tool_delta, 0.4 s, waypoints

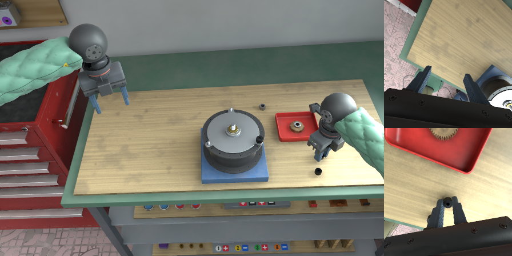R 326 900 602, 0 100 0, 84 0 54, 18. L -280 681 657, 0 100 0, 94 0 33, 70. Camera 930, -6 77 63, 100 8 0

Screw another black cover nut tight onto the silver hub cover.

R501500465500500445482 L500500500
